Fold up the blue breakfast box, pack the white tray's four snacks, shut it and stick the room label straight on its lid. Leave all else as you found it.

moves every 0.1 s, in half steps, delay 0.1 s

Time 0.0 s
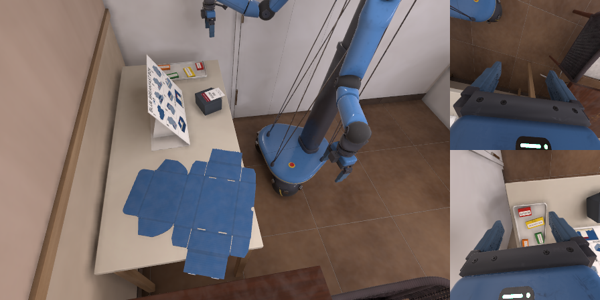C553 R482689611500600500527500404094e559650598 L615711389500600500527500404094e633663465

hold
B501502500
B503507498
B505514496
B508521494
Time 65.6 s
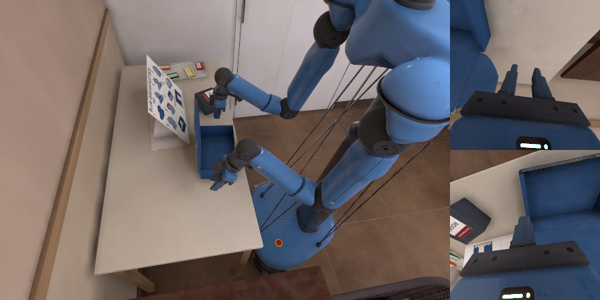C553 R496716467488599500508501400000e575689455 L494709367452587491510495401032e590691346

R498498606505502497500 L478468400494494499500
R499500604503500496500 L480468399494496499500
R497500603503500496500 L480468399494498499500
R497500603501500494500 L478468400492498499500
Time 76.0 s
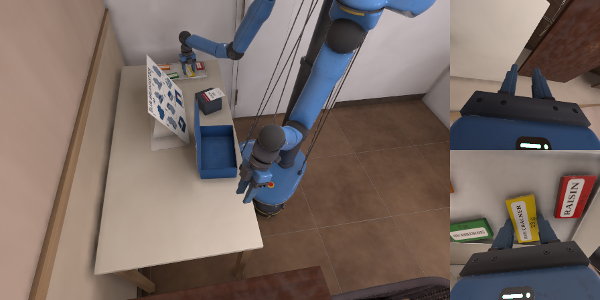C553 R448748593500600500591500542048e519684557 L520684344472589464547480414032e575682414

R500500500500500500497
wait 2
R504458491502496501500
R508420476500492503500
R518428446501484506500
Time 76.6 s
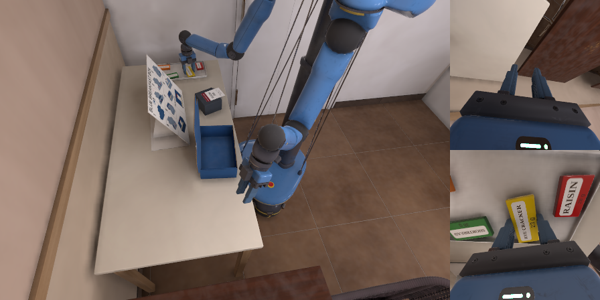C553 R448744592500600500590500543047e520685556 L520684344472589464547480414032e575682414

R529456417501476506500
R533470405502474507500
R533472402502474507500
R534470403501476506500
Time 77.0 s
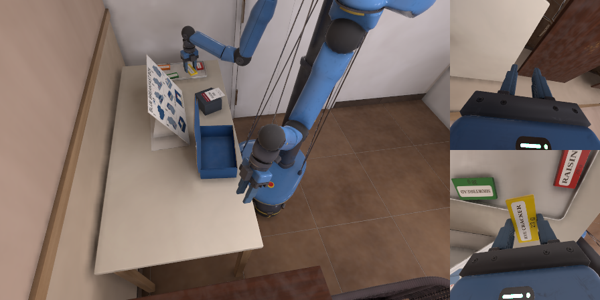C553 R453733577495600502583503556047e530688548 L520684344472589464547480414032e575682414

R537470406500478507500
R539468407500480507500
R539468407500484507500
R540468405498486506500
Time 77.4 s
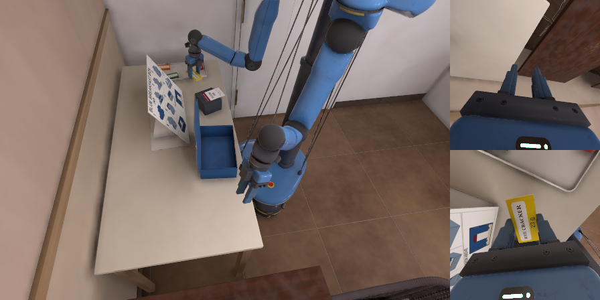C553 R461726556489599502572507569047e543690542 L520684344472589464547480414032e575682414

R540470405498490506500
R540470405498494506500
R540472405495496506500
R539478404494502505500
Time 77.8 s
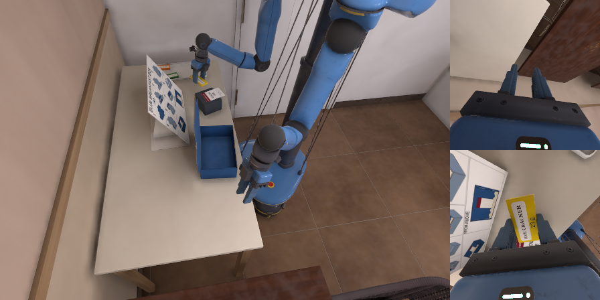C553 R470719536484599500566510575047e553691542 L520684344472589464547480414032e575682414

R535482402492506504500
R533486398490510503500
R532492397489514502500
R530500395489518502500
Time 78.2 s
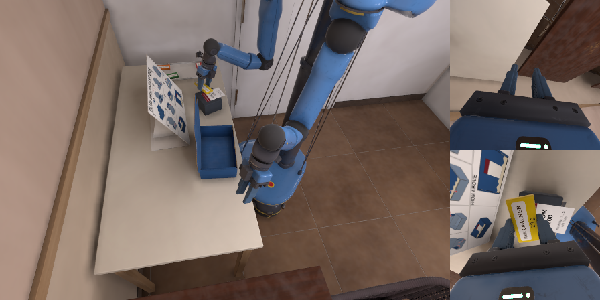C553 R478715514480598497568516572047e557690544 L520684344472589464547480414032e575682414

R530504395488520499500
R529508397488520496500
R529512397488522496500
R529514397491524496500
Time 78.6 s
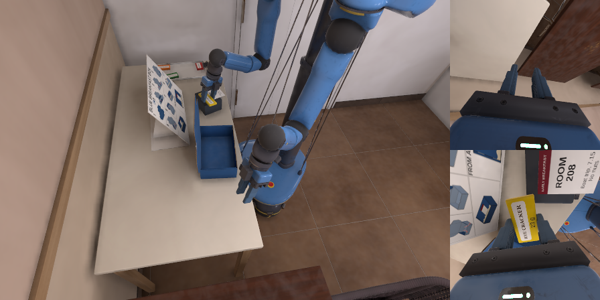C553 R485716489480598492579522558047e550691543 L520684344472589464547480414032e575682414

R532514397491524496500
R533516398492522494500
R533518398493522492500
R535516399493524492500
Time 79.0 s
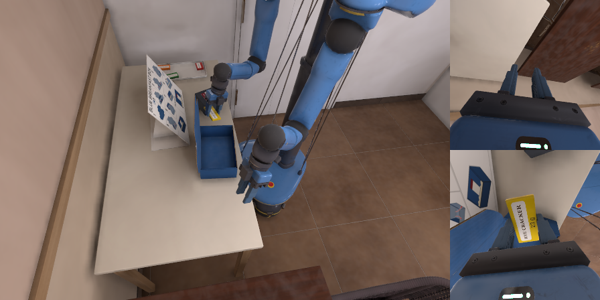C553 R491719470481598490587522544047e545690536 L520684344472589464547480414032e575682414

R537516400494524491500
R537516400497522490500
R537514400500522490500
R537510400501522488500
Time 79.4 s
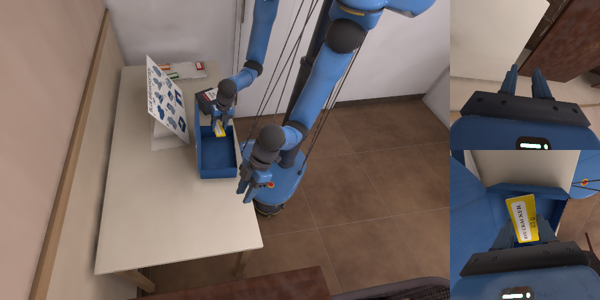C553 R500723445486599491595516526047e539687518 L520684344472589464547480414032e575682414

R535506399502520487500
R527500400508520483500
R517500406510518483500
R510534433508512489500
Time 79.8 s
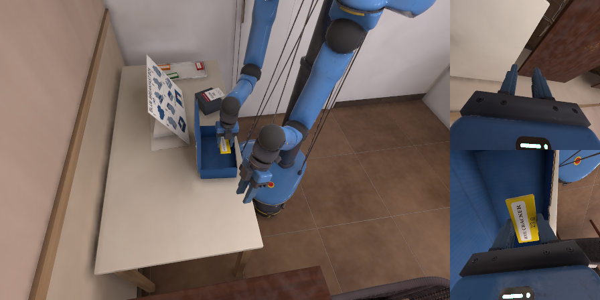C553 R506725426494600496599507512047e535681503 L520684344472589464547480414032e575682414

R505574466505506494500
R502596491
R500596500498500499500
R499570504
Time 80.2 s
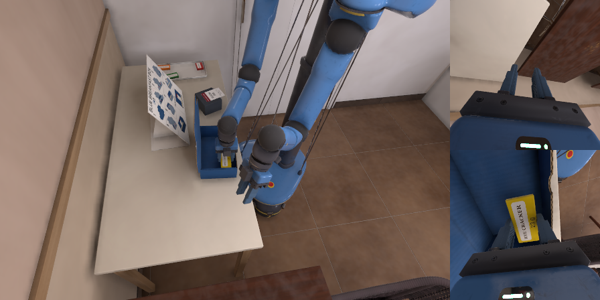C553 R507738416500600501600500507047e532674491 L520684344472589464547480414032e575682414

R499538502497500500509
R500516500
hold
hold
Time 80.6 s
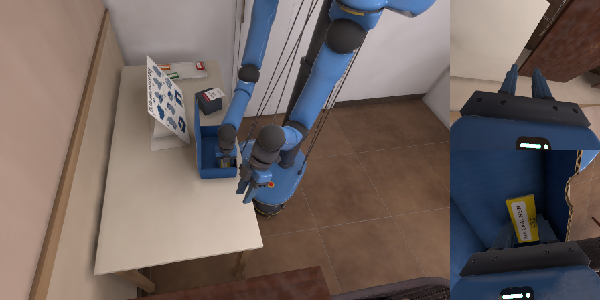C553 R507748416500600500600500507047e532674491 L520684344472589464547480414032e575682414

hold
hold
hold
hold
R498454499
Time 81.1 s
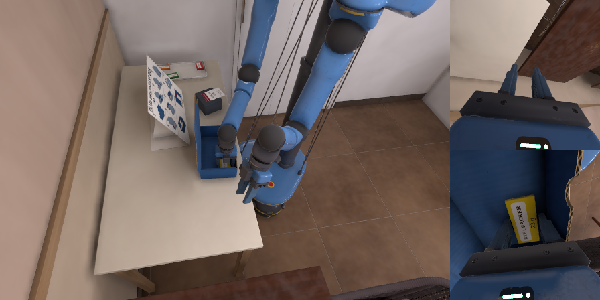C553 R507748416500600500600500507056e532674491 L520684344472589464547480414032e575682414

R499410502
R500394507
R503404520499498502521
R501434548494494505500
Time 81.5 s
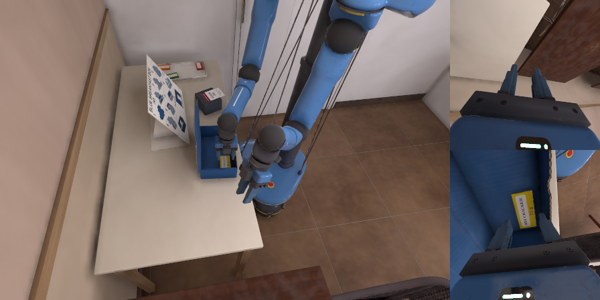C553 R507730417499600499600501507056e533675493 L520684344472589464547480414032e575682414

R499466582488492509500
R491480600488496509500
R480482605491502508500
R473484604492506507500
